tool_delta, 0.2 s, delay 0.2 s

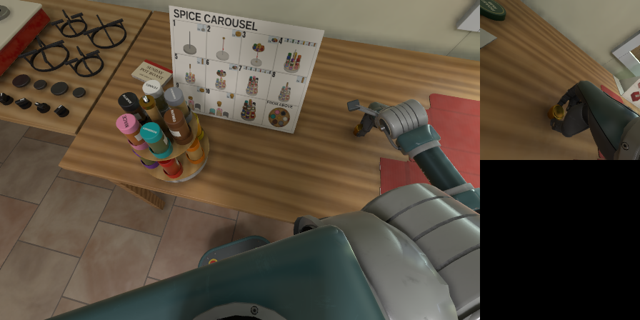R 391 613 387, 0 100 0, 42 0 91, 15, tips 15 24 124, 15 66 125, 7 43 72, -10 40 63, -21 39 57. Base. Head -17 66. Camera 643, 0 91 41, 100 0 0

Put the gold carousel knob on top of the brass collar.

R522489463500500499485t502520494i503480494m500500495r500500495l501501497 B500500500 E501500
